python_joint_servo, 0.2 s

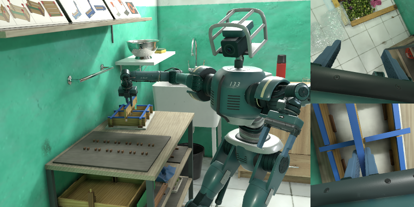R joints 101 109 -95 79 -114 99 102, 165 -747 119, -24 -24 -94, -71 71 0, 11. L joints 66 117 -52 135 -84 62 24, 339 415 228, 55 -1 -83, -2 -100 1, 84. Torso joints 317. Base. Camera 1273 1058 681, -57 -78 -26, -80 59 -3
right.servo_j([1.768, 1.908, -1.666, 1.375, -1.992, 1.732, 1.783])
right.gripper.move(0.011)
left.servo_j([1.150, 2.040, -0.905, 2.350, -1.458, 1.091, 0.417])
left.gripper.move(0.084)
torso.move(0.317)
base.move(0.000, 0.000, 0.000)

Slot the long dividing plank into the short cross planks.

right.servo_j([1.788, 1.916, -1.698, 1.380, -1.992, 1.711, 1.790])
right.gripper.move(0.000)
left.servo_j([1.151, 2.039, -0.900, 2.347, -1.453, 1.096, 0.415])
torso.move(0.315)
